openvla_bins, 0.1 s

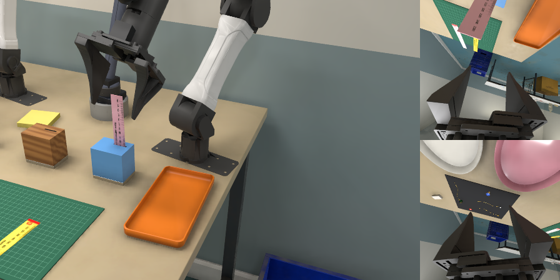R -686 -119 920, -29 95 11, 94 26 20, 75. L -161 -59 707, -37 92 -13, 92 35 -19, 75. Camera 503, 6 -87 -49

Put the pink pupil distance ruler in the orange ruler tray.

128 128 128 128 128 128 255 127 112 139 128 130 132 255
